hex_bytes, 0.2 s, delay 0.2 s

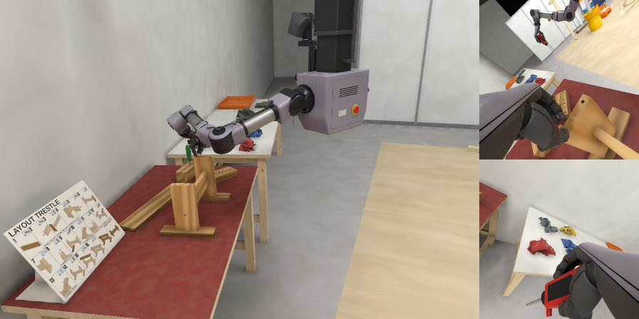R 334 469 2282, 0 100 0, -77 0 64, 31, tips -7 19 121, 22 61 123, 5 70 125, -13 77 122, -32 65 109. L -246 539 1612, -2 100 8, -55 6 -83, 16, tips 15 -31 124, 22 -62 125, 5 -63 125, -11 -40 66, -27 -38 59. Base. Camera 801, -2 34 94, 100 6 0

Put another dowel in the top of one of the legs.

800800800800800800D558008008008008008008008008008008008008008008007EE7E96FE800800800D56800800800800800800800800800800800800800800800800800800
